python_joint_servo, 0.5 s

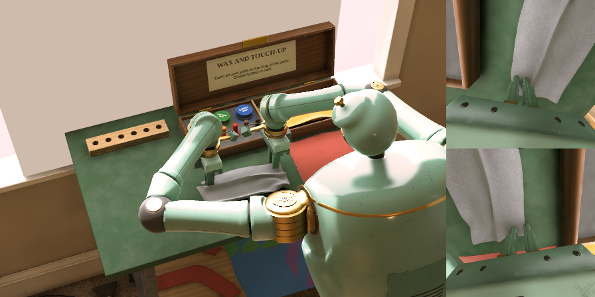R joints 109 -9 -85 80 129 -116 38, 477 122 817, -3 1 -100, 100 0 -3, 15. L joints 96 69 -69 120 133 -124 3, 478 324 814, -3 0 -100, -100 1 3, 9. Torso joints 130. Base. Camera -755 707 2272, 66 -23 -72, -34 -94 -2
right.servo_j([1.901, -0.153, -1.479, 1.394, 2.243, -2.028, 0.657])
right.gripper.move(0.015)
left.servo_j([1.669, 1.205, -1.213, 2.094, 2.327, -2.162, 0.048])
left.gripper.move(0.009)
torso.move(0.130)
base.move(0.000, 0.000, 0.000)

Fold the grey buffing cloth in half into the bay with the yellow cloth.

right.servo_j([1.925, -0.147, -1.486, 1.454, 2.253, -2.019, 0.706])
right.gripper.move(0.054)
left.servo_j([1.661, 1.206, -1.213, 2.092, 2.316, -2.157, 0.041])
left.gripper.move(0.005)
